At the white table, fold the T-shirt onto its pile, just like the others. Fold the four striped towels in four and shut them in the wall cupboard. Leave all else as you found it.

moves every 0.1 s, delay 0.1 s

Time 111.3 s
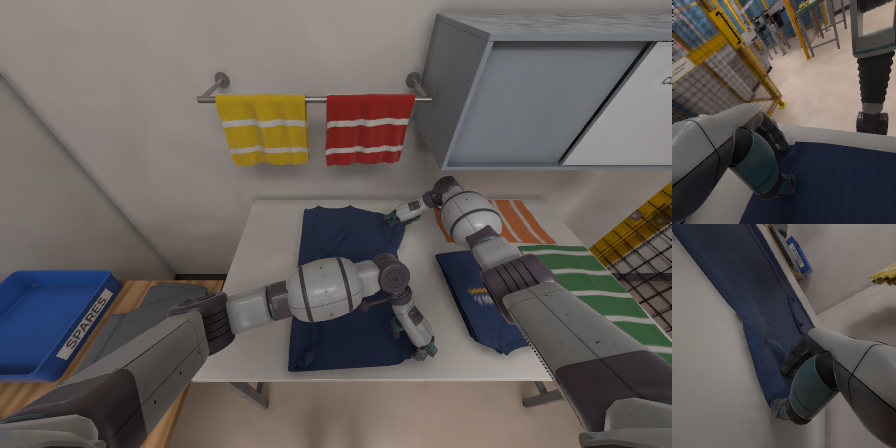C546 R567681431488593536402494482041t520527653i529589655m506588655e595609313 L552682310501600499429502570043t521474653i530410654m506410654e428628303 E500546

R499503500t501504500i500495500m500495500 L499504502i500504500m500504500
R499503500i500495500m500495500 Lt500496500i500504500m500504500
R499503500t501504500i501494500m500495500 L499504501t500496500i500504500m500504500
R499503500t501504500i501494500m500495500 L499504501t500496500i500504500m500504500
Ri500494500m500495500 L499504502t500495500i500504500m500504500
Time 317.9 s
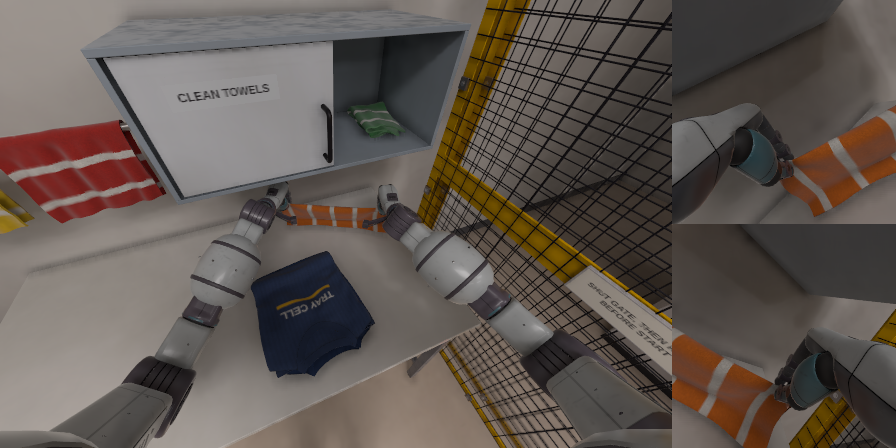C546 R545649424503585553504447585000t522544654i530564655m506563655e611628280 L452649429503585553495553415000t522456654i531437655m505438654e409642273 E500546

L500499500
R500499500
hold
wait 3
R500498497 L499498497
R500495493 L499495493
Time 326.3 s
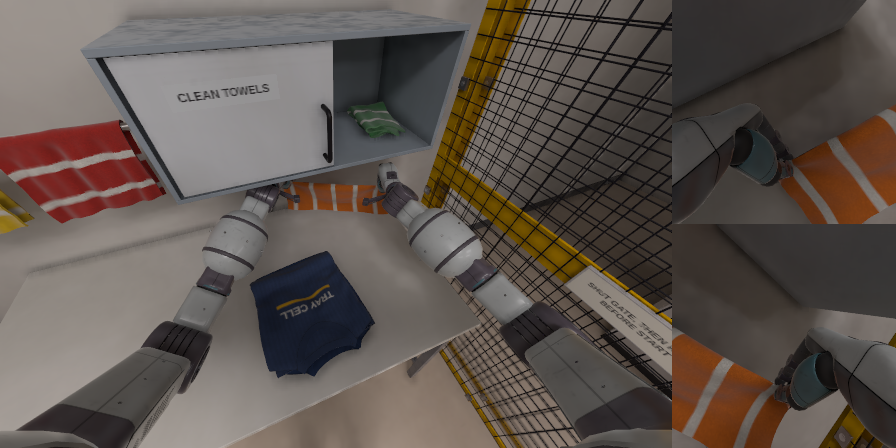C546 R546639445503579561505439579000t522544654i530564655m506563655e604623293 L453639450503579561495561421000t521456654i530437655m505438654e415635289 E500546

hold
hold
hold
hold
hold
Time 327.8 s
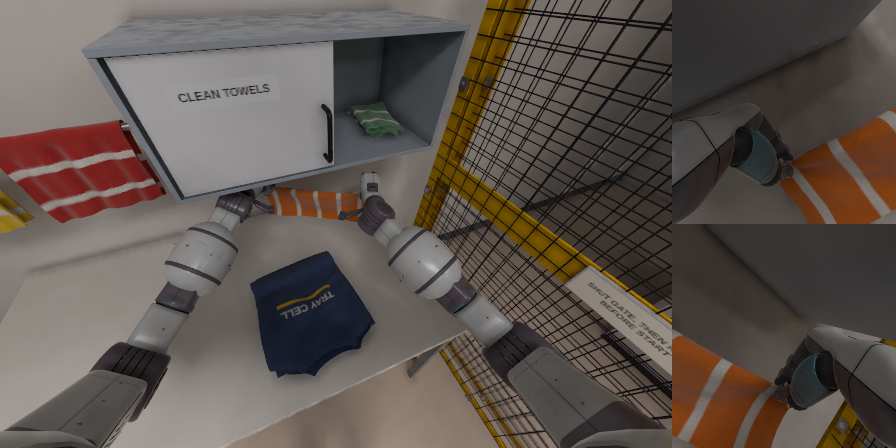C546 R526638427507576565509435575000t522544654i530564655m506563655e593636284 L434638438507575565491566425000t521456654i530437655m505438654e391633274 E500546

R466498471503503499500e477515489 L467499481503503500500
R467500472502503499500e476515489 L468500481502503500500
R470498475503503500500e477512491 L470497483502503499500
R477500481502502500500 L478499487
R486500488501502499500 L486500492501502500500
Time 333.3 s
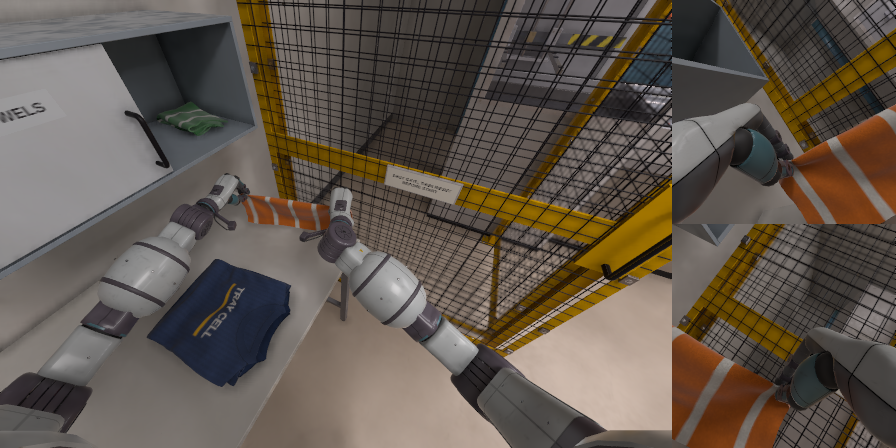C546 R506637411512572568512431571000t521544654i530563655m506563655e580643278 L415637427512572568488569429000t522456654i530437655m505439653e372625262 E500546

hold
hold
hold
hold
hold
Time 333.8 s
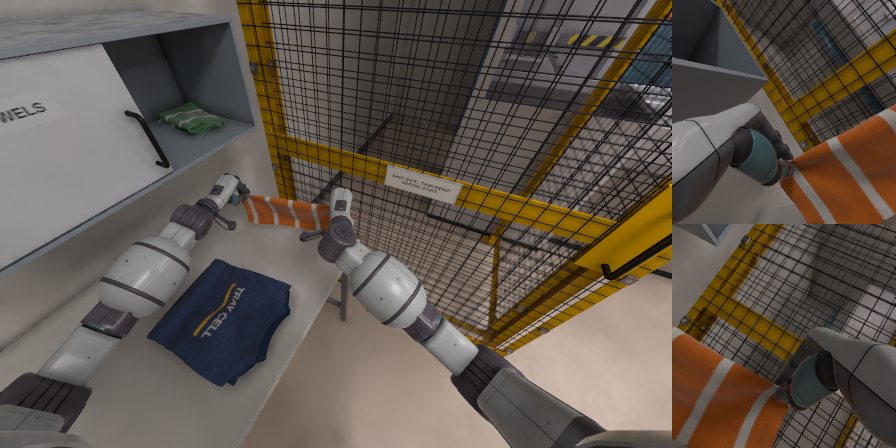C546 R506637410512572568512431571000t521544654i530563655m506563655e580643278 L415637426512572568488569429000t522456654i530437655m505439653e372625262 E500546

hold
hold
hold
hold
hold
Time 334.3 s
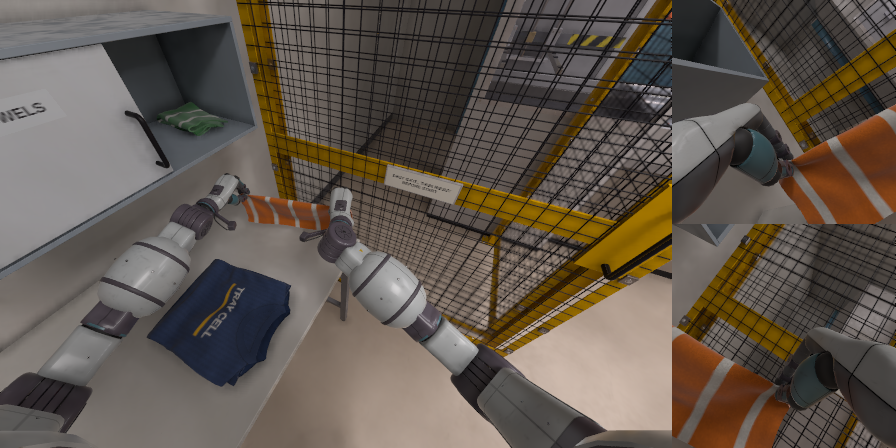C546 R506637410512572568512431571000t521544654i530563655m506563655e580643278 L415637426512572568488569429000t522456654i530437655m505439653e372625262 E500546

hold
hold
hold
hold
hold
hold
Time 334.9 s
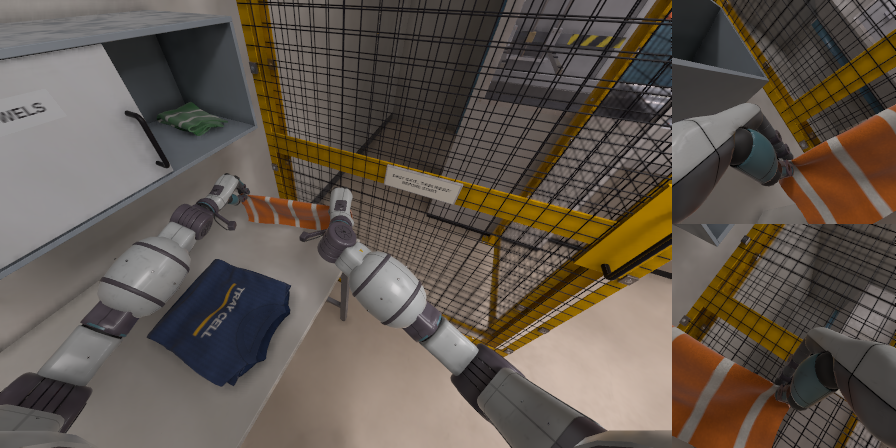C546 R506637411512572568512431571000t521544654i530563655m506563655e580643278 L415637427512572568488569429000t522456654i530437655m505439653e372625262 E500546

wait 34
R501502501500501500500 L501502504500501500500
R502504503500502500500 L503504510500502500500
R503507505499504500500 L506507518499504500500
R504509507499505500500t505536485 L509509525499505500500
R505511509499506501500 L510511529499506500500
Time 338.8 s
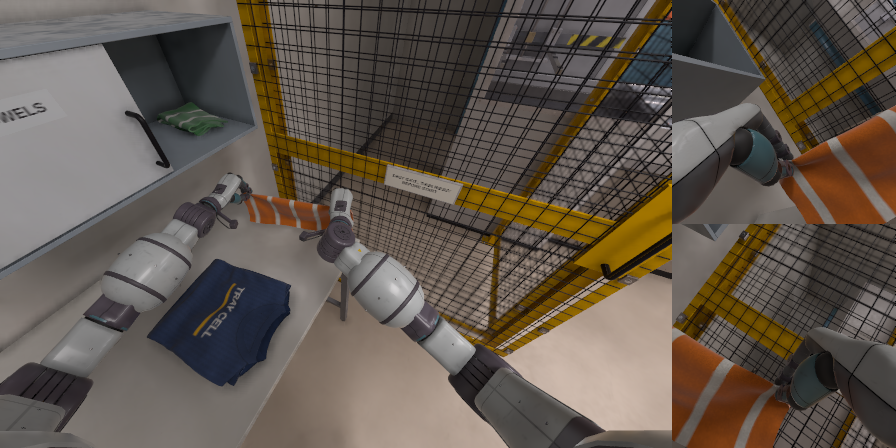C546 R507639412515573567515431571000t521544654i530563655m506563655e577644278 L417639432515573567485569429000t522455654i530437655m505439653e371620270 E500546

R506513510499507501500 L511513530499507500500
R506512510499507500500 L511511530499507500500
R507512510499506500500 L511512529498507500500
R507512511498506500500 L513512529498506501500
R508512512498506501500 L514512529497506501500
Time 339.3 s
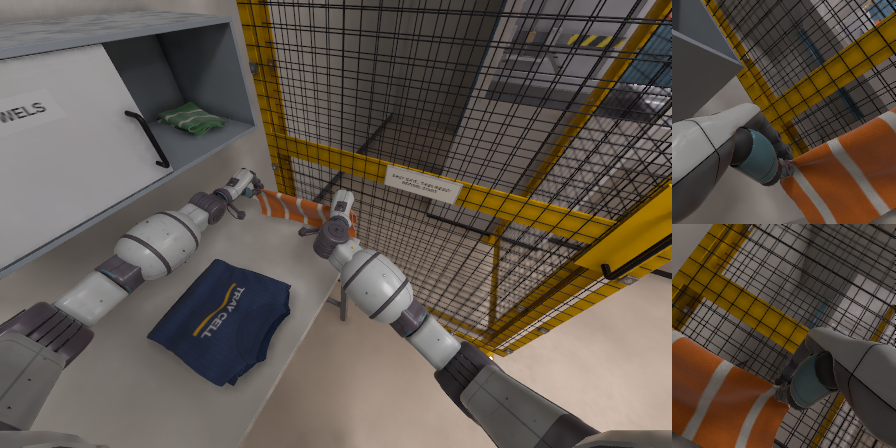C546 R512647418523574563525433570000t521544654i530563655m506564655e570644280 L425647450522574563475567430000t523455654i530437655m505440653e370602292 E500546

R508512513497505501500e492496509 L516513530497506501500
R509512514497505501500e493495510 L514511531497505501500
R509514514497505502500e491496509 L514513529496505502500
R508517512497505502500e490498507 L512515525496505502500
R506519509495504502500e490498507 L510519519494504503500
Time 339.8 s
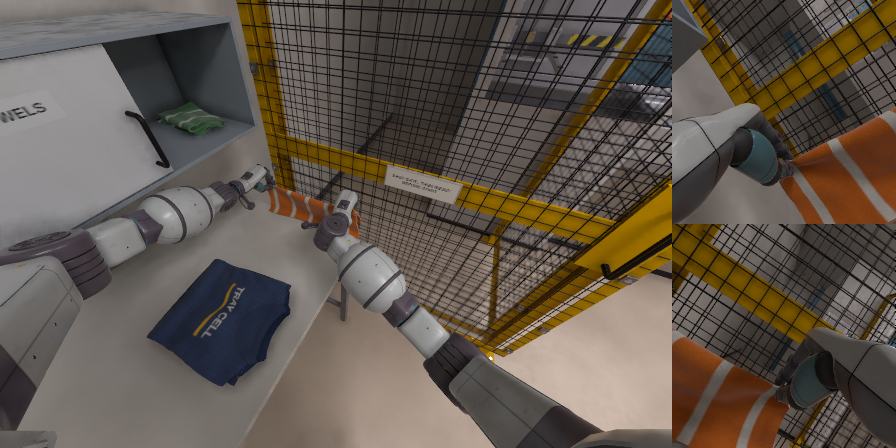C546 R516654424526578557533437571000t520544654i530563655m506564655e565643285 L432654463527578557467563430000t523455654i530437655m505440653e384583316 E500546

R500499500500500500500 L499501500500500500500
R496492494 L498503499
hold
hold
hold
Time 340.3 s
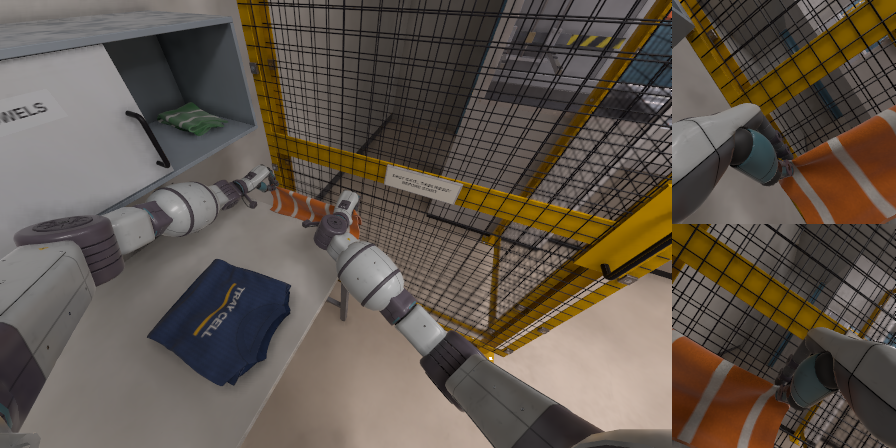C546 R516655425526578556534438571000t520544654i530563655m506564655e565642285 L432655464527578557467563430000t523455654i530437655m505440653e384583316 E500546

hold
hold
hold
hold
hold
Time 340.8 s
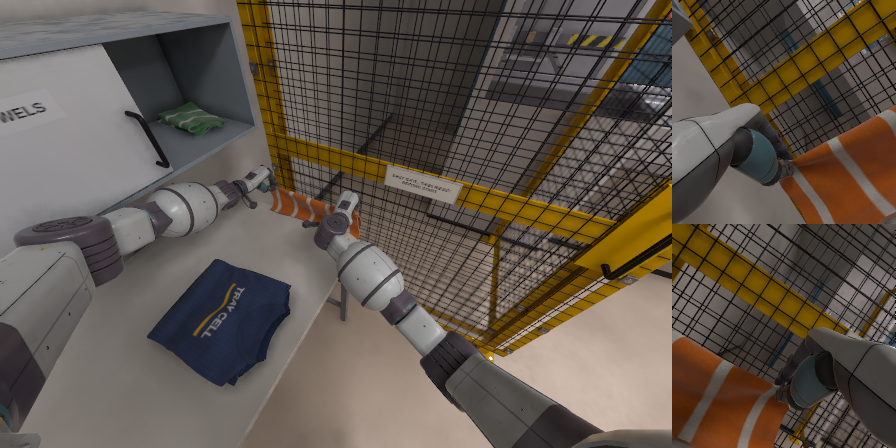C546 R516655425526578556534438571000t520544654i530563655m506564655e565642285 L432655464527578557467563430000t523455654i530437655m505440653e384583316 E500546

hold
hold
L500499500
hold
hold
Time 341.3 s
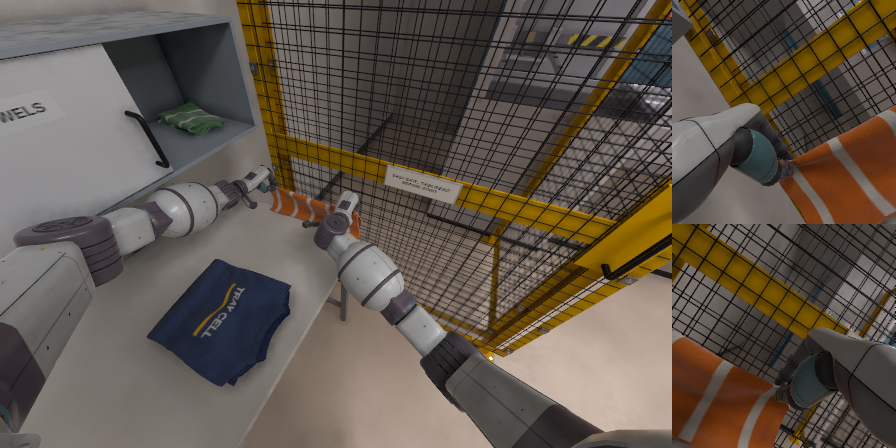C546 R516655424526578556534438571000t520544654i530563655m506564655e565642285 L432655464527578557467563430000t523455654i530437655m505440653e384583316 E500546

hold
hold
hold
hold
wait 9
L500500500501499500500
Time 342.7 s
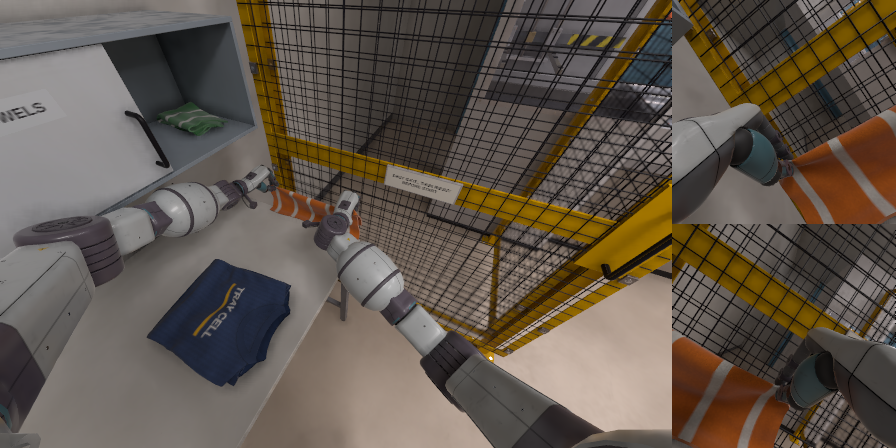C546 R516655424526578556534438571000t520544654i530563655m506564655e565642284 L432655464527578556467563430000t523455654i530437655m505440653e384583316 E500546

L501501500502498499500
L502503498505496498500
L503503498507495497500
L501503498507494497500
L501501500508494497500
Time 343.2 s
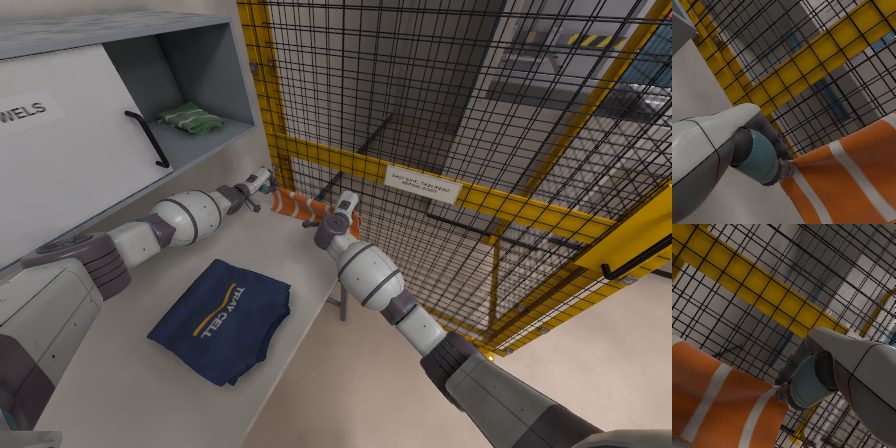C546 R516655424526579556534438571000t520544654i530563655m506564655e565643284 L433656464526573563473568432000t523455654i530437655m505440653e385596309 E500546

L500503499506495498500
L500503499504496499500
hold
L500501500
L500501500501500500500
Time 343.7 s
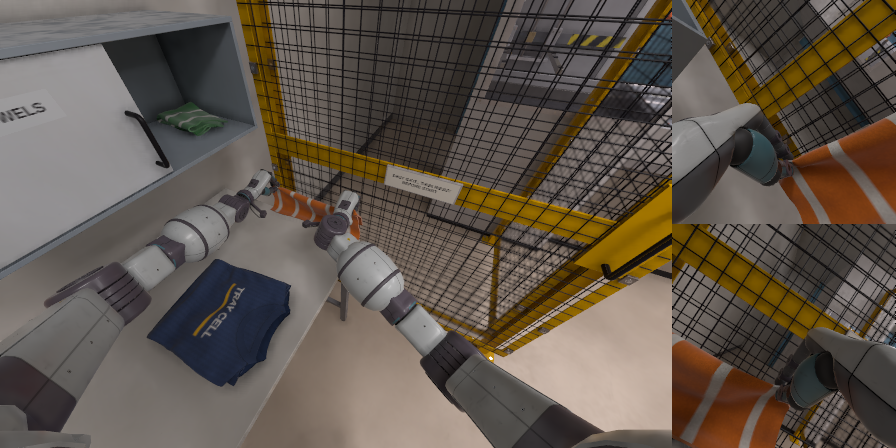C546 R516654424526578556534438571000t520544654i530563655m506564655e565642285 L433656464523568570479574436000t522455654i530437655m505439654e388606305 E500546

hold
hold
hold
hold
Le503506498
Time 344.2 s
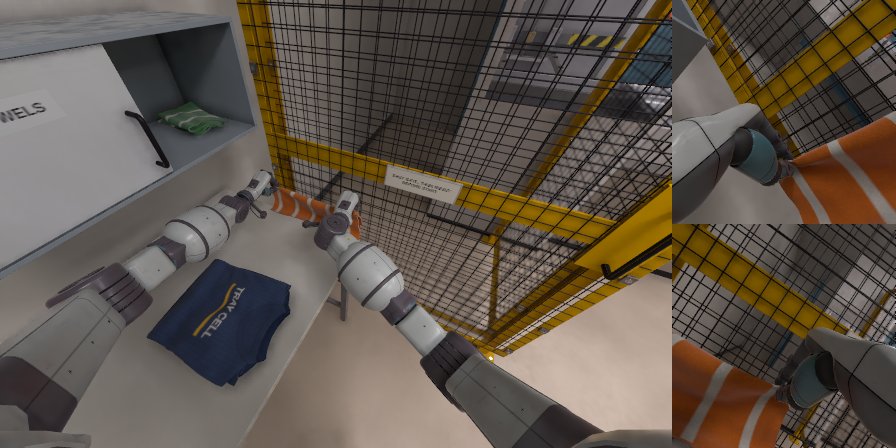C546 R516655424526578556534438571000t520544654i530563655m506564655e565642284 L434656464523567570479574436000t522455654i530437655m505439654e389606305 E500546

Le505509496
Le505509496
L499498501e505508497
L499500500e505508497
Le505508497
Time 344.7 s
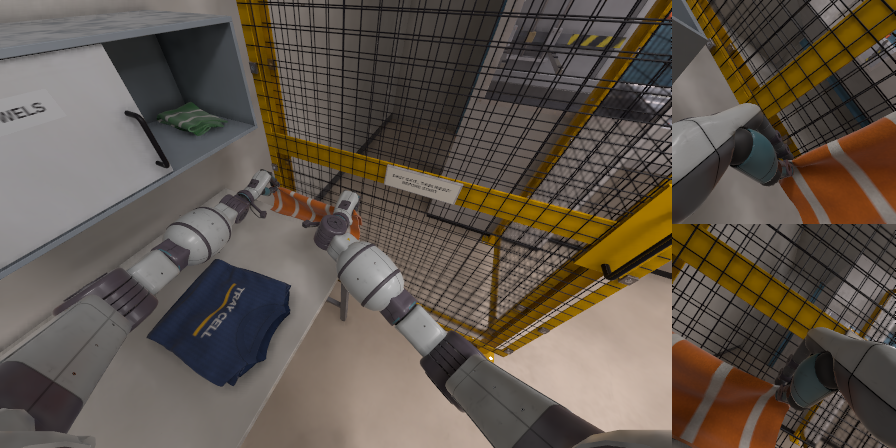C546 R516655424526578556534438571000t520544654i530563655m506564655e565643284 L433656464523567570479574436000t522455654i530437655m505439654e391610303 E500546

hold
Le506507497
hold
Le506508497
hold
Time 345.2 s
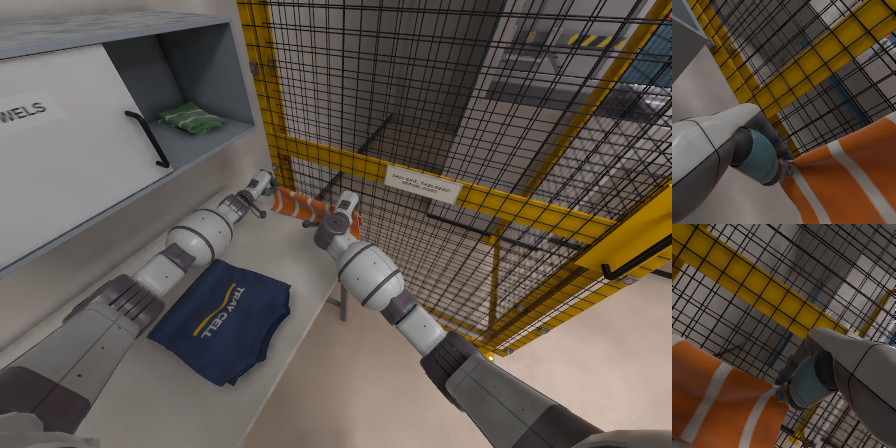C546 R516655424526578556534438571000t520544654i530563655m506564655e565642284 L434656464523567570479574436000t522455654i530437655m505439654e393613302 E500546

Le506507497
hold
Le507507497
hold
L500500500e506507498
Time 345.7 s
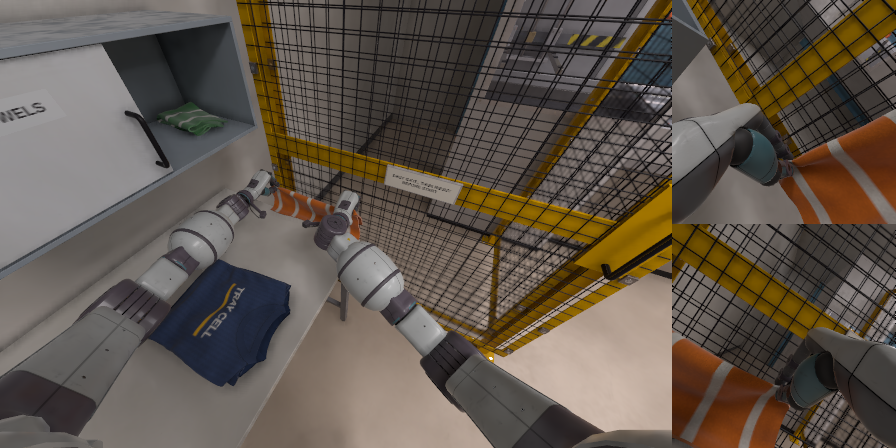C546 R516655424526578556534438571000t520544654i530563655m506564655e565643284 L434656464523567570479574436000t522455654i530437655m505439654e396616301 E500546

Le504505498
hold
hold
hold
hold
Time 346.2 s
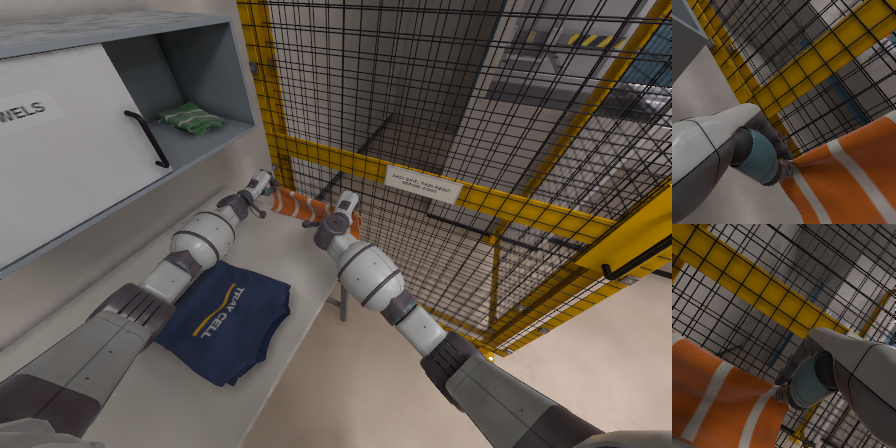C546 R516654424526578556534438571000t520544654i530563655m506564655e565642284 L433656464523567570479574436000t522455654i530437655m505439654e397617300 E500546

hold
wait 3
R500501501 L500501501499498500500
R501503501 L501502502498497500500
R501506502 L502502504497494501500
R502508503 L502503505495492502500t503463484
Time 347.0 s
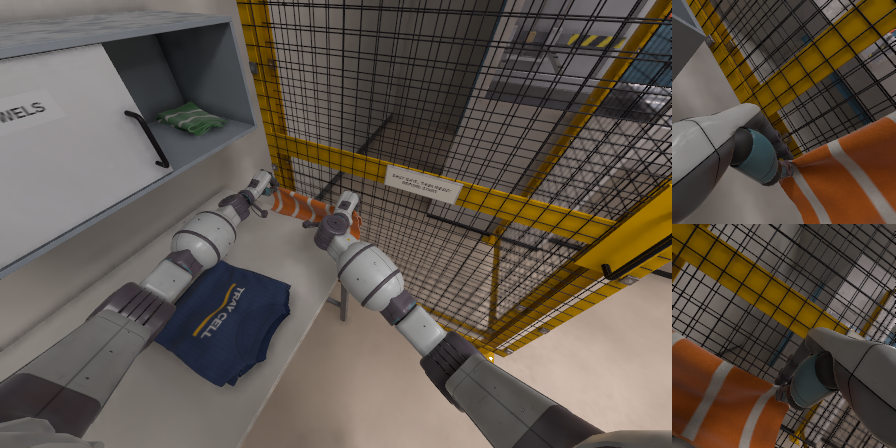C546 R516656425527578556534438571000t520544654i530563655m506564655e564643284 L434657465520569569482572433000t522455654i530437655m505439654e397617301 E500546

R502508503499500500500 L503504506494491502500
R502507503 L502504506494491501500
R501507503498499501500 L502506505493491501500
R501506503498499501500 L501504505493492502500
R501503502499500501500 L501502503495494501500
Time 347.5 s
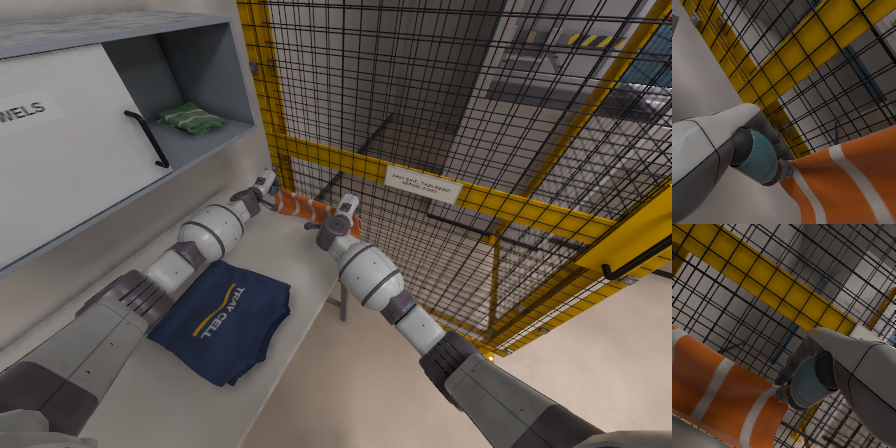C546 R517660427525580554534440573000t521544654i530563655m506564655e564642285 L434660468506578562492563422000t522455654i530437655m505439654e396611306 E500546

R501503501 L501502501497496501500
R501502500499500500500 L501502500498498501500
L500498501
hold
hold
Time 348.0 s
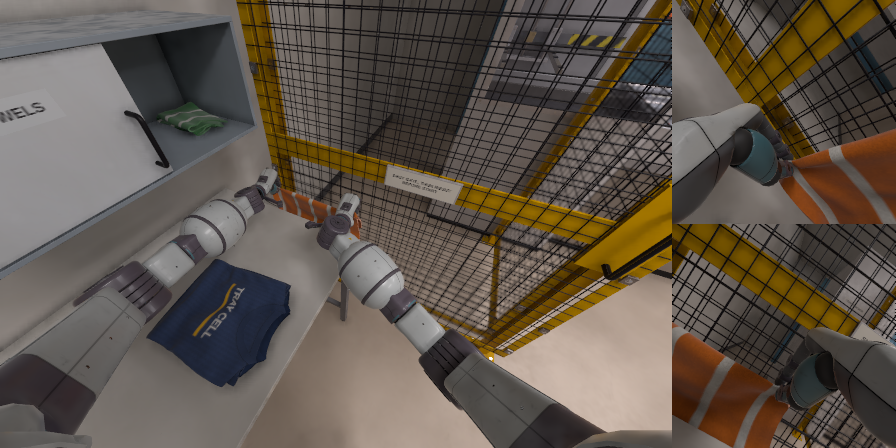C546 R517660427525581554534441573000t521544654i530563655m506564655e564642285 L434660468504579561494561421000t522455654i530437655m505439654e396609308 E500546

hold
hold
hold
R500501500499500501500 L500501500499500500500
L501501501497501500500
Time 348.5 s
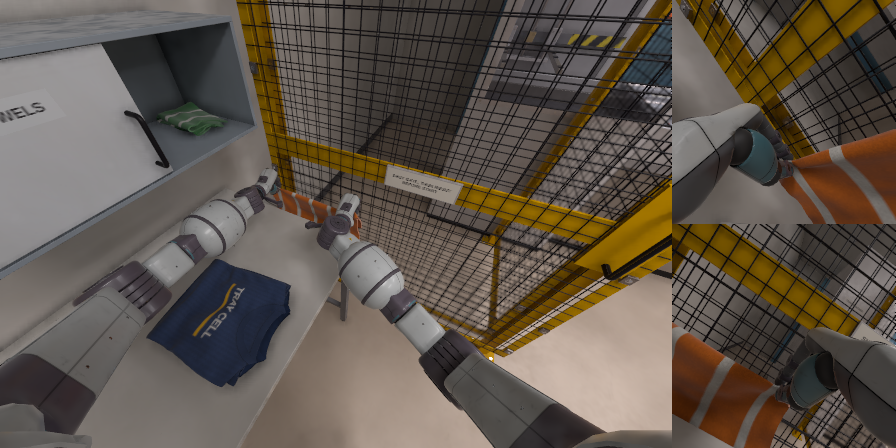C546 R517661427525581553534441574000t521544654i530563655m506564655e564642285 L434661468504580560494560420000t522455654i530437655m505439654e396608308 E500546

R500502501498500501500 L502501502495502500500
R501503501496500501500 L501502502493502500500
R501504501496500502500 L500504502491502501500
R501504501496500502500 L499503502491502501500
R500503501 L499501501494502501500
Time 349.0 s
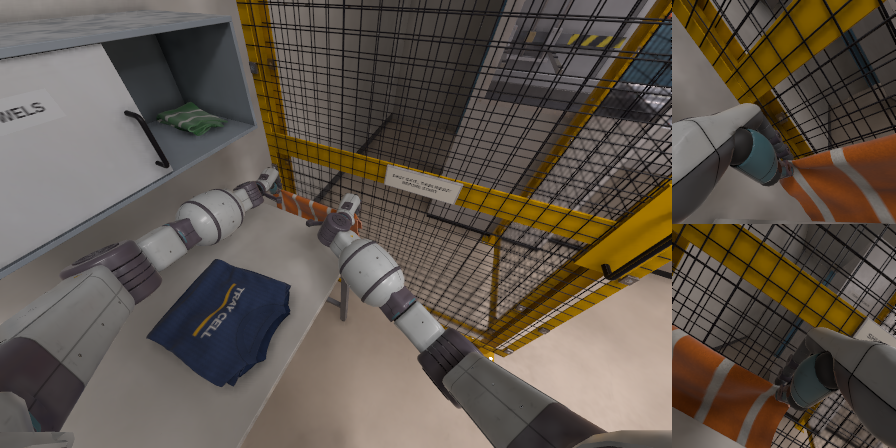C546 R517663427523585548536447577000t521544654i530563655m506563655e563642286 L435662468505587550490550414000t522456654i530437655m505439654e393595315 E500546

R500501501498500501500 L499501500496501500500
R500501500 L499501500497501500500
R500499500
L500499500
hold
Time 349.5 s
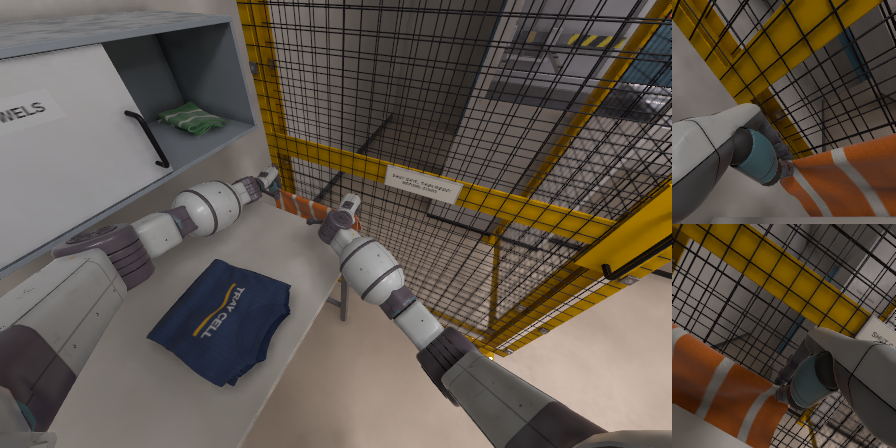C546 R517663427522586547536448578000t521544654i530563655m506563655e563642286 L435663468506588546489547412000t522456654i530437655m505439653e392590318 E500546

hold
hold
hold
hold
hold
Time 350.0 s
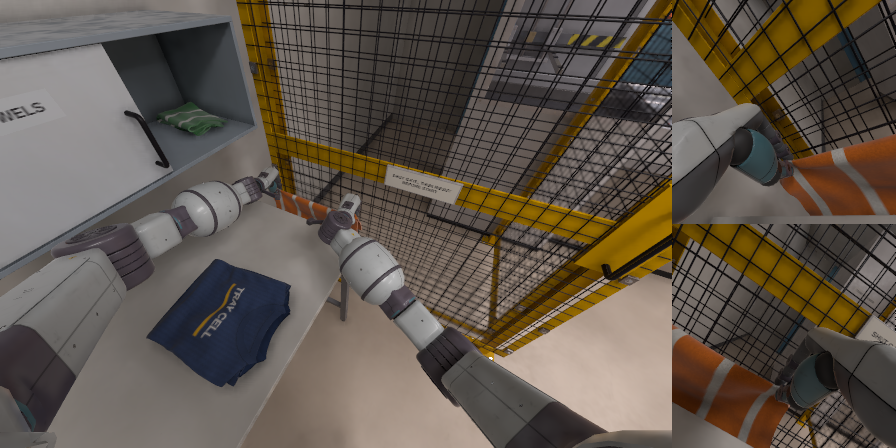C546 R517663427522586547536448578000t521544654i530563655m506563655e563642286 L435663468506589546489547412000t522456654i530437655m505439654e392590318 E500546

hold
hold
hold
hold
hold
hold
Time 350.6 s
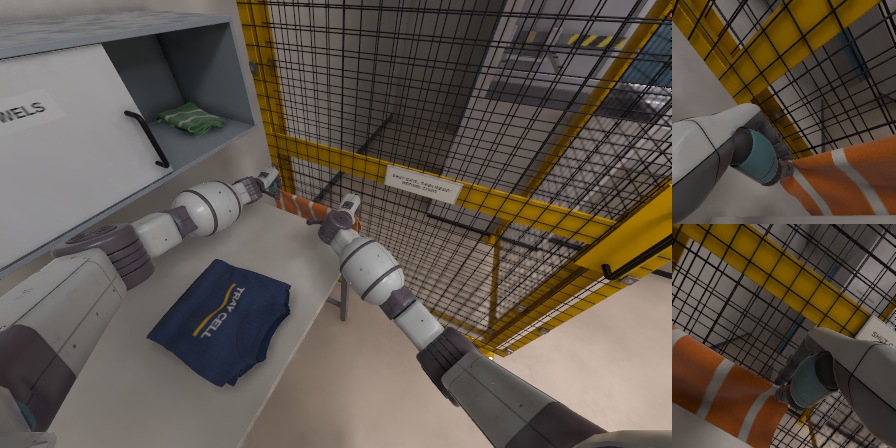C546 R517663427522586547536448578000t521544654i530563655m506563655e563642286 L435663468506589546489547412000t522456654i530437655m505439654e392590318 E500546

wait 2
Le503509496
Le505516493
Le505518493
Le506517493
Le507518493
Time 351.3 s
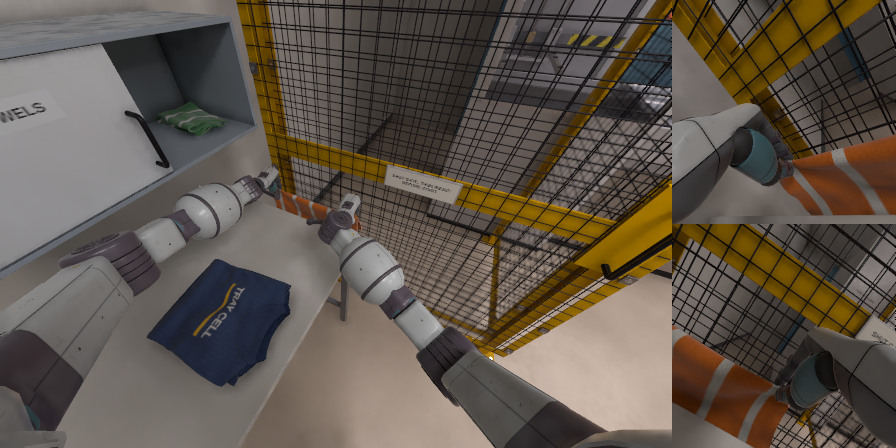C546 R517663427522586547536448578000t521544654i530563655m506563655e563642286 L435663468506589546489546412000t522456654i530437655m505439654e394597315 E500546

Le509518493
Le510519493
Le511519493
Le513518493
Le514518493
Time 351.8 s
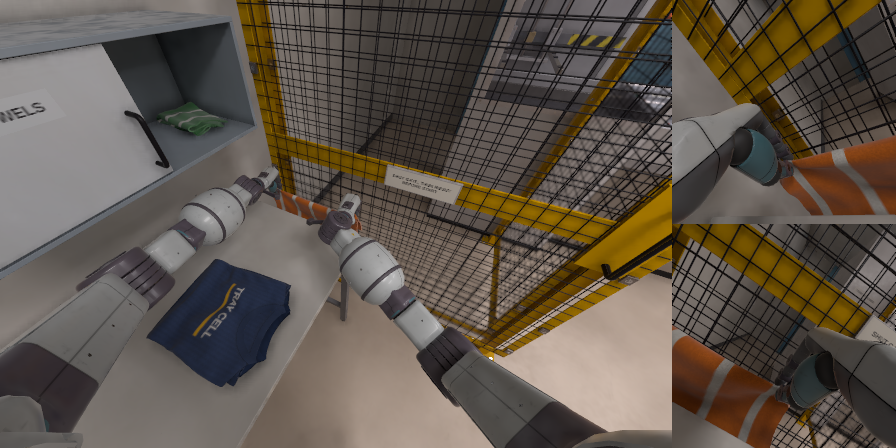C546 R517663427522586547536448578000t521544654i530563655m506563655e563641286 L435663468506589546489546412000t522456654i530437655m505439654e400606311 E500546

Le513515495
L500502499
hold
hold
hold
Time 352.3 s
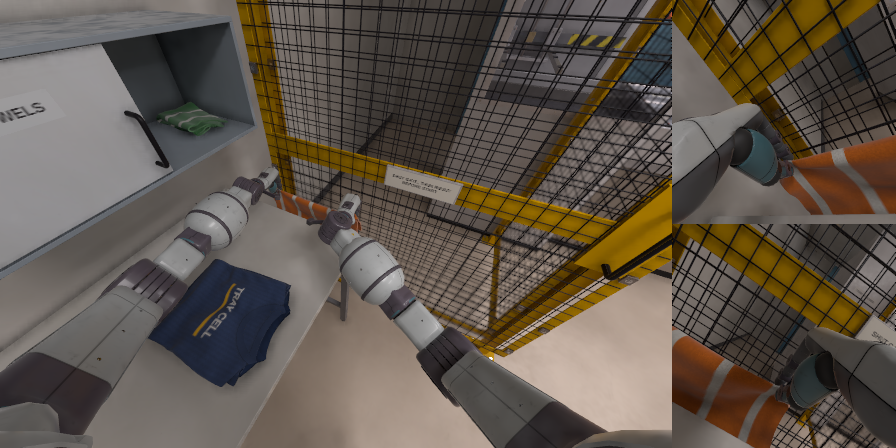C546 R517663427522586547536448578000t521544654i530563655m506563655e563641286 L435663468506588546489547412000t522455654i530437655m505439654e403610310 E500546

hold
hold
hold
hold
hold
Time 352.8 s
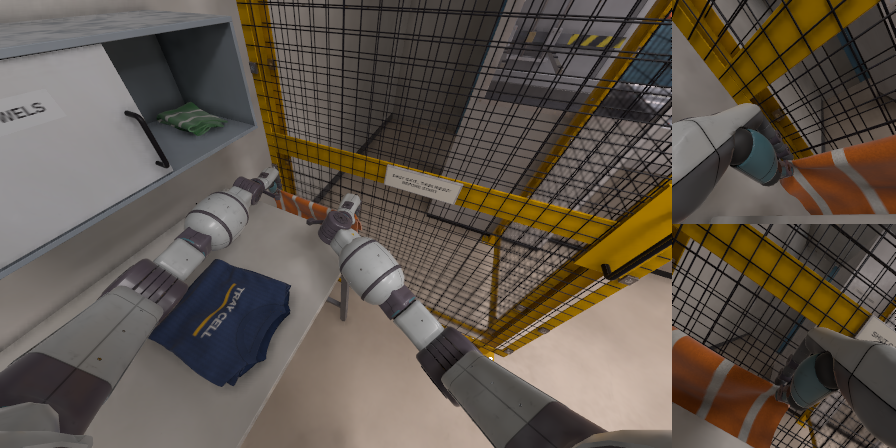C546 R517663427522586547536448578000t521544654i530563655m506563655e563641286 L435663468506588546489547412000t522455654i530437655m505439654e403610310 E500546

hold
hold
hold
hold
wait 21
R499501497 L499501498
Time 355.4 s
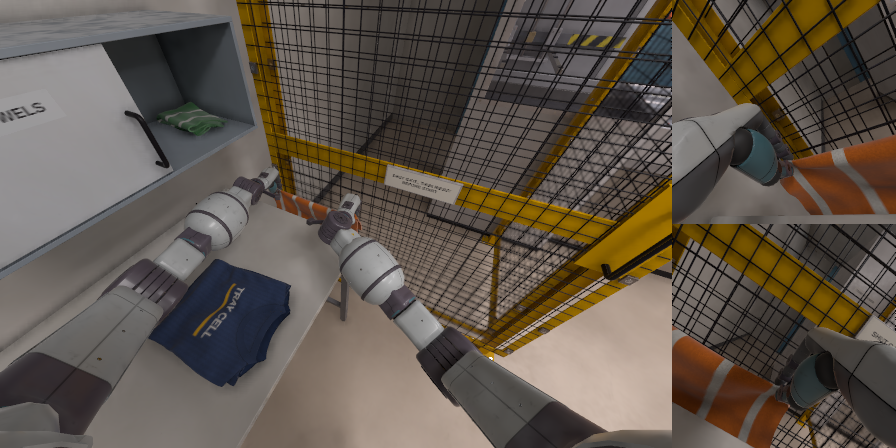C546 R517663427522586547536448578000t521544654i530563655m506563655e563642286 L435663468506588546489547412000t522455654i530437655m505439654e403610310 E500546

R497502494 L497502495499501500500
R494504488499500500500e501503495 L494504490498502500500
R491504484 L492504486498502500500
R490505481499501501500 L491506483497503500500
R490506480498501501500 L490506482497503500500
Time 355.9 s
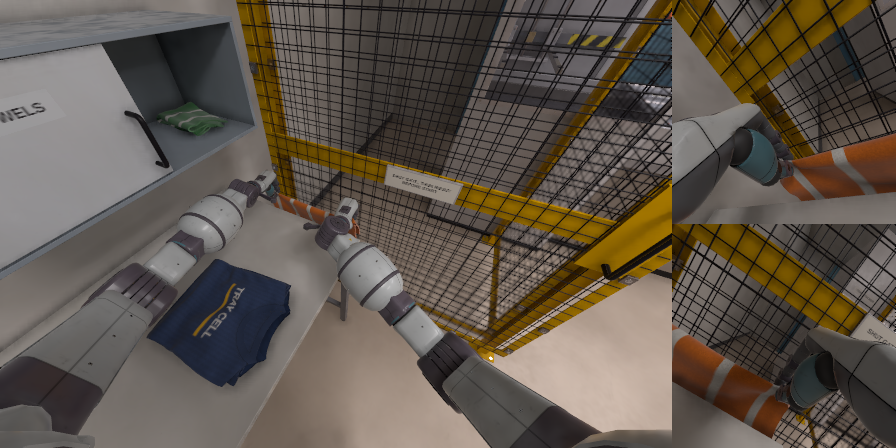C546 R514665421521586546537449578000t521544654i530563655m506563655e562644282 L432666462507590543486544411000t522455654i530437655m505439654e396610306 E500546

R490506480 L490505482497503500500
R490506480499500500500 L490506481497504500500
R490506480499500501500 L490505481498504500500
R490505481499500501500e500505490 L490505481498503500500
R490506480 L490506480499503500500
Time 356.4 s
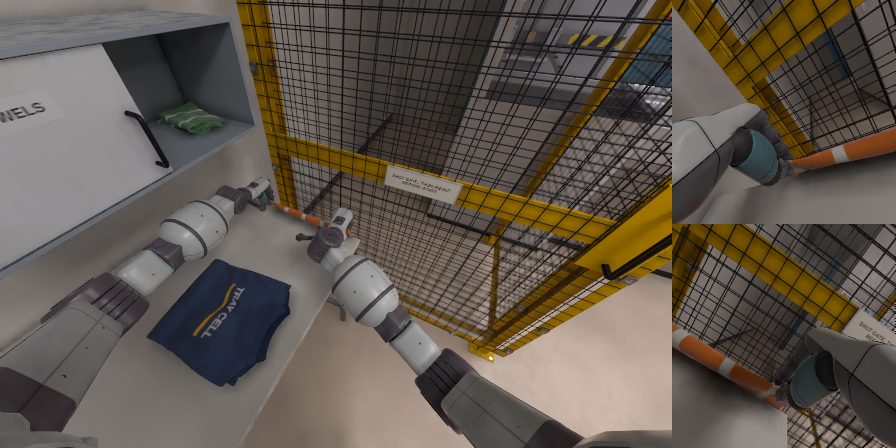C546 R508668410520587544537452579000t521544654i530563655m506563655e561647276 L426668452509592539480540411000t522455654i530437655m505439653e385609300 E500546

R491506481499500500500 L490506481499503500500
R493504488 L493503488
hold
hold
L501501501499501500500
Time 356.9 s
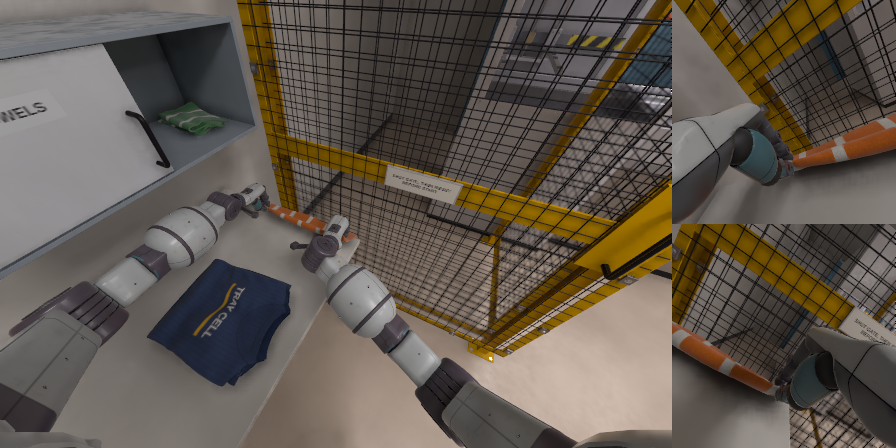C546 R506670405520588543537452579000t521544654i530563655m506563655e561649272 L424670447510592538478540411000t522455654i530437655m505439653e380608296 E500546

hold
hold
hold
L500500500
hold
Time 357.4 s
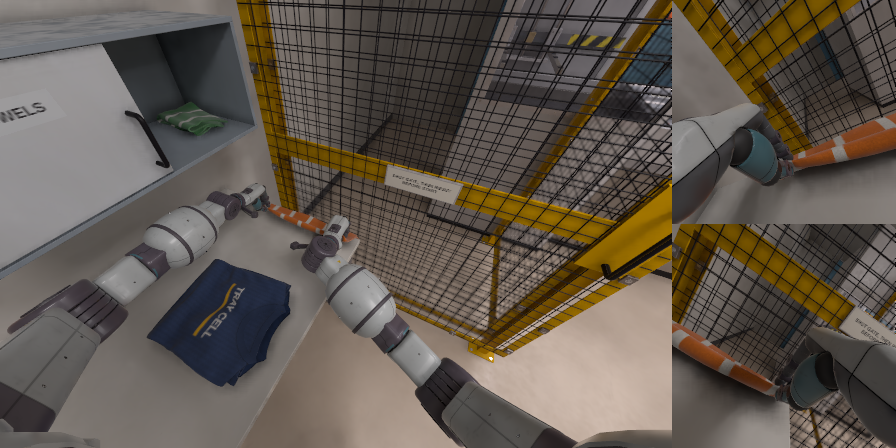C546 R506670405520588543537452580000t521544654i530563655m506563655e561649272 L424670447510592538477539411000t522455654i530437655m505439653e380607296 E500546

R498501496 L498501496
R494503488 L494503488500502500500
R491505482499500500500 L490505481500503500500
R489505480 L488505479500503500500
R489505480 L489506479500503500500
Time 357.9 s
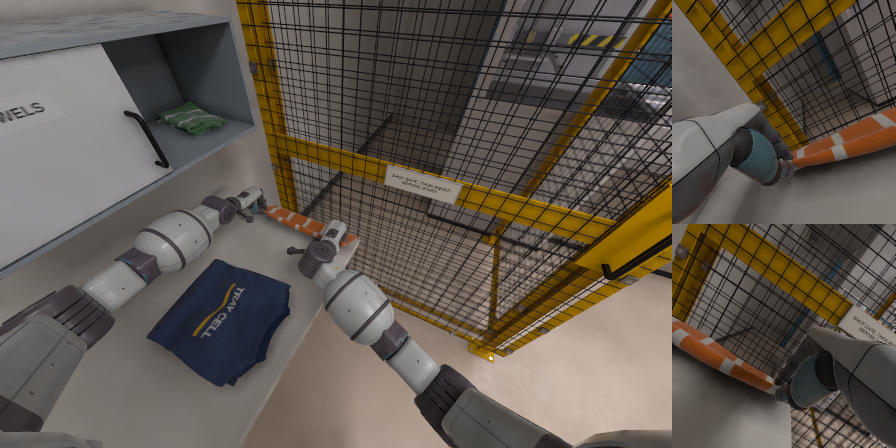C546 R502672398520588543537453580000t521544654i530563655m506563655e559651268 L420672440511592538474539412000t522455654i530437655m505439653e374607291 E500546

R490506480499499500500e501504489 L489506480500503500500
R490506480 L490506480500503499500
R490506480499499501500 L490505480500503499500
R490506480499499501500 L489506480500503500500
R490505480499499500500 L489505480500504500500
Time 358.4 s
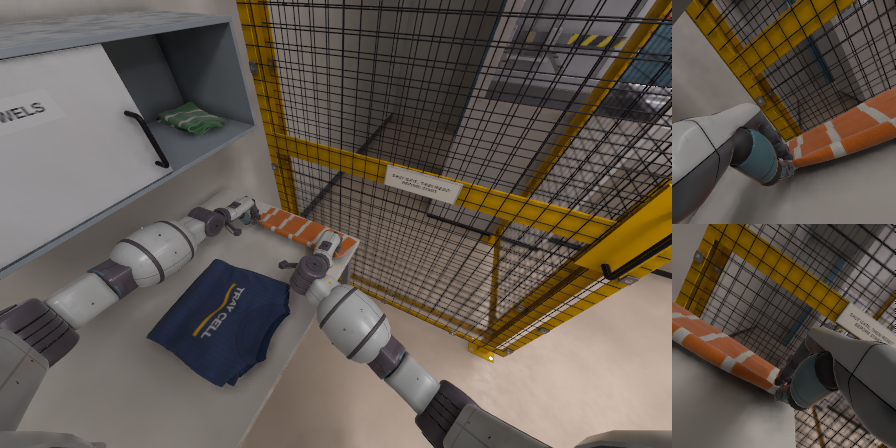C546 R497675387518589542536454581000t521544654i530563655m506563655e559653261 L414675429513592538470540413000t522455654i530437655m505439653e364603283 E500546

R490506480498499500500 L490506480500503499500
R490505481 L490505481500503499500
R492505484e500503492 L492505483
R494503489 L494502489500502500500
R497502494 L497503493
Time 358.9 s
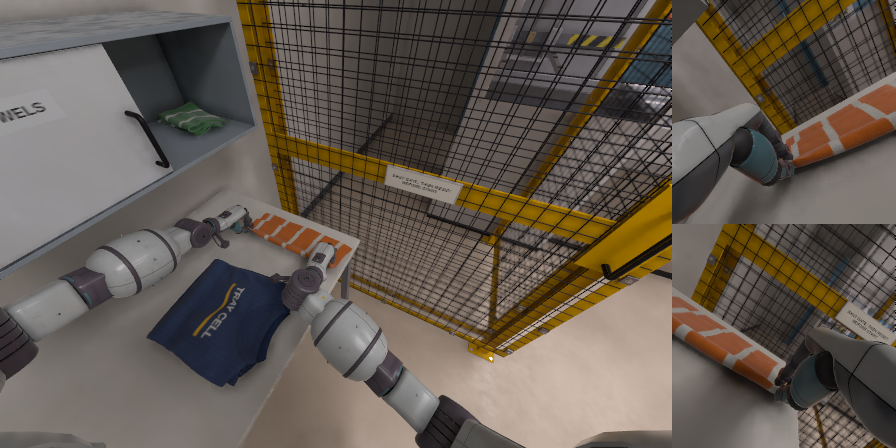C546 R492678378518590541535455582000t521544654i530563655m506563655e558655256 L410678420515592537466540415000t522455654i530437655m505439653e357597278 E500546

hold
hold
hold
hold
hold
Le503507496
